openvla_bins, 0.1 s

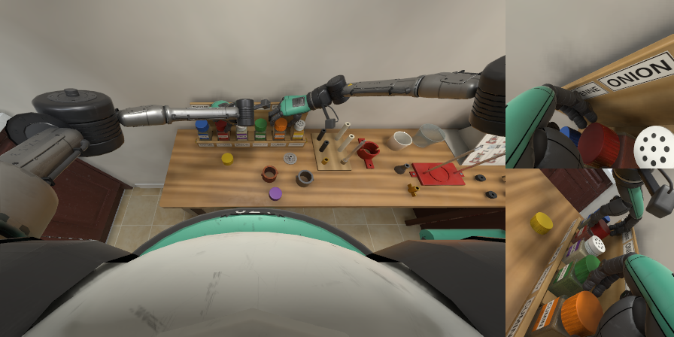R 111 -177 662, -22 26 94, -98 -9 -20, 53, tips 15 12 125, 23 81 125, 7 81 126, -10 40 66, -21 39 60. L -122 -179 660, -29 34 89, 54 83 -14, 53, tips 15 -12 124, 24 -80 125, 6 -81 125, -10 -41 66, -22 -39 59. Base. Head 0 63. Camera 1434, 0 -44 -90

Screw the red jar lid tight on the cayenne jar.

128 128 128 128 127 126 141 128 128 128 128 128 128 128 128 128 128 128 128 128 128 128 128 128 128 128 128 127 141 128 128 128 128 128 128 128 128 128 128 128 128 128 128 128 128 128 128 128 128
